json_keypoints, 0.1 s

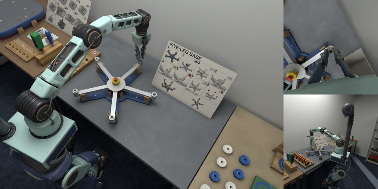R 691 -156 132, 0 0 -100, 85 -52 0, 20. Base. Camera -228 -565 1091, 55 23 -80, 43 -90 4
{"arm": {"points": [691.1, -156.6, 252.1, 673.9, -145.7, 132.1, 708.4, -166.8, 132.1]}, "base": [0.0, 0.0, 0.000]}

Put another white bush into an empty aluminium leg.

{"arm": {"points": [691.2, -156.6, 238.1, 682.6, -151.0, 118.1, 699.7, -161.4, 118.1]}, "base": [0.0, 0.1, 0.000]}
